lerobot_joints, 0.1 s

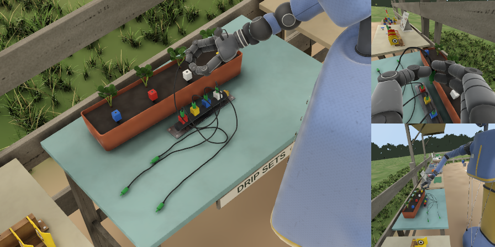R joints 53 76 -92 111 8 5 155, 744 -345 251, 68 64 -36, 69 -72 1, 2, tips 0 -15 158, 15 6 160, -15 13 160. Torso joints 915. Base. Camera -218 844 1622, 44 -52 -73, -82 -56 -10
{"j1.pos": 53.3, "j2.pos": 76.5, "j3.pos": -91.5, "j4.pos": 111.2, "j5.pos": 8.0, "j6.pos": 5.2, "j7.pos": 154.5, "grip.pos": 1, "thumb_x.pos": 0.0, "thumb_y.pos": -15.0, "thumb_z.pos": 158.1, "index_x.pos": 15.2, "index_y.pos": 5.9, "index_z.pos": 160.4, "middle_x.pos": -15.2, "middle_y.pos": 12.6, "middle_z.pos": 160.2, "t1.pos": 914.6, "forward.pos": 0.0, "left.pos": 0.0, "turn_left.pos": 0.0}

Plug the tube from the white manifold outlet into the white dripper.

{"j1.pos": 43.9, "j2.pos": 73.8, "j3.pos": -91.3, "j4.pos": 108.8, "j5.pos": 31.3, "j6.pos": -1.1, "j7.pos": 153.2, "grip.pos": 0, "thumb_x.pos": 0.0, "thumb_y.pos": -8.5, "thumb_z.pos": 154.9, "index_x.pos": 15.2, "index_y.pos": -0.7, "index_z.pos": 156.4, "middle_x.pos": -15.2, "middle_y.pos": 6.1, "middle_z.pos": 157.0, "t1.pos": 914.4, "forward.pos": 0.0, "left.pos": 0.0, "turn_left.pos": 0.0}
